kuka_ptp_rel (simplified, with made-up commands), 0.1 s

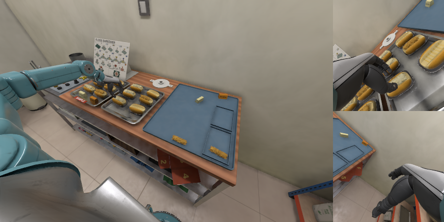R joints 77 57 -31 122 67 -107 45, 482 -299 272, 0 0 -100, 100 0 0, 96, tips 15 -12 123, 21 106 124, 4 106 125. L joints 97 89 -96 81 97 -44 -10, 488 600 89, 0 0 -100, -100 -3 0, 33, tips 15 -23 124, 21 -71 126, 4 -71 125. Torso joints 253. Base. Head 32 44. Camera 160 43 491, 61 38 -69, 52 -85 0

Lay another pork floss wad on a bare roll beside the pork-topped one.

R: PTP_REL {A1 0.03, A2 0.00, A3 0.02, A4 0.08, A5 0.03, A6 -0.06, A7 0.06}
L: PTP_REL {A1 -0.12, A2 0.54, A3 0.88, A4 5.09, A5 -4.49, A6 -0.77, A7 6.56}
L: GRIP(35.1)
